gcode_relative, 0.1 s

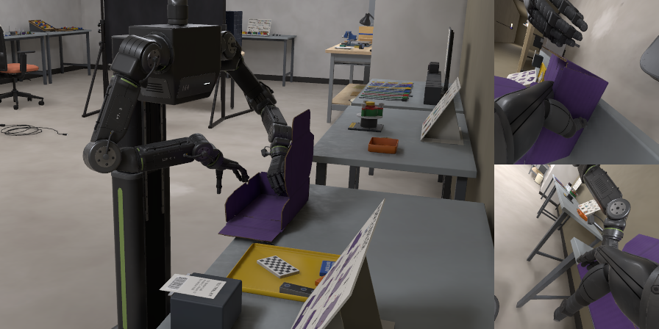R 234 26 868, 8 23 -97, 30 92 24, 81, tips 13 -10 104, 18 88 104, 4 88 105, -11 88 102, -23 87 86. L 364 131 838, 36 3 -93, -3 100 2, 3, tips 13 -27 103, 17 -44 105, 3 -42 103, -11 -39 101, -22 -40 91. Base. Camera 1200 -1564 1458, -48 84 -27, 87 50 2

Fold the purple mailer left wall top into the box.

T1 G91 G1 X3.7 Y1.3 Z-0.2 A0.0 B0.0 C0.0 S80.5
T2 G91 G1 X0.0 Y0.0 Z0.0 A0.0 B0.0 C0.0 S0.0
